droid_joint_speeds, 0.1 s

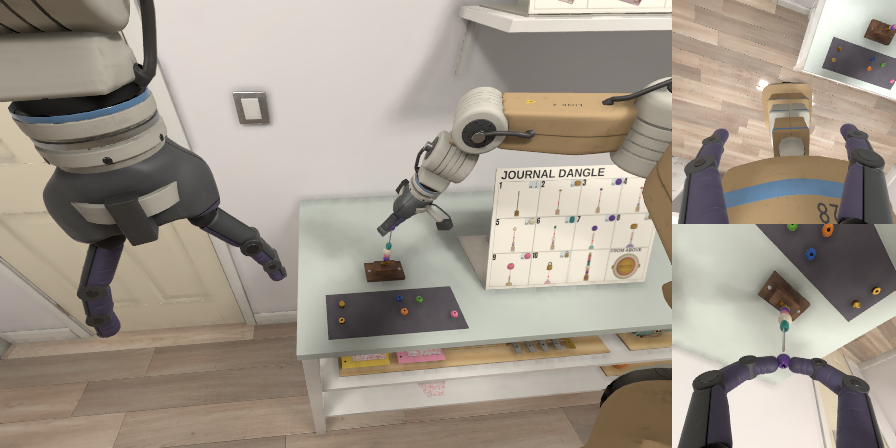R joints 103 53 -108 100 -61 -5 27, 482 -338 162, 36 12 -93, -34 94 0, 10, tips 0 -14 130, 0 12 130. L joints 142 -4 -96 92 -77 51 -81, 284 23 384, 0 0 -100, 0 -100 0, 126, tips 0 75 146, 0 -74 147. Torso joints 553. Base. Camera 95 -36 609, 68 -29 -67, -40 -92 0

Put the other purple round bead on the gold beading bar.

[-0.06, 0.00, -0.01, 0.00, 0.05, -0.05, -0.02, 1.00, 0.000, 0.000, 0.000, 0.000, 0.000, 0.000, 0.00, 0.00, 0.00, 0.00, 0.00, 0.00, 0.00, 0.00, 0.000, 0.000, 0.000, 0.000, 0.000, 0.000, 0.000, 0.000, 0.000, 0.00]
